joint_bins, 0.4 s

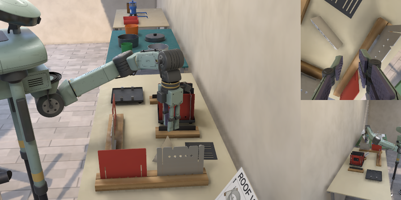R joints 7 108 74 83 -107 -108 84, 557 -418 204, 0 1 -100, 1 -100 -1, 30. Torso joints 611. Base. Camera -16 -1260 805, 45 77 -45, 86 -51 -2

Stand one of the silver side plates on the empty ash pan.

144 125 131 113 136 127 159 64 128 128 128 128
